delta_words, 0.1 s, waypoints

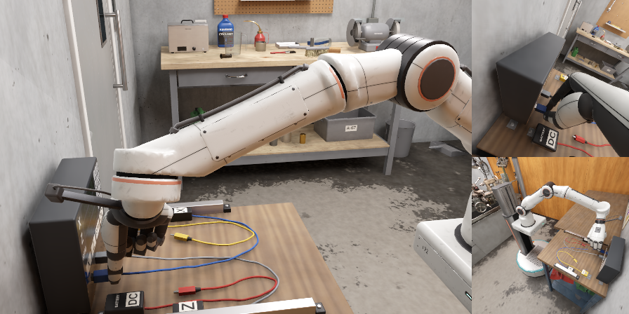R -213 489 620, -24 97 -4, -14 1 99, 0, tips 20 58 176, 22 84 179, 9 62 104, -14 57 93, -30 56 84. Base. Camera 547, 0 40 92, 100 0 0

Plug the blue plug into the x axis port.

R left 12 up 2 near 4 ccw 1 tipleft 1t502506498i501488497m500500493r500500494l500500494 B500500500
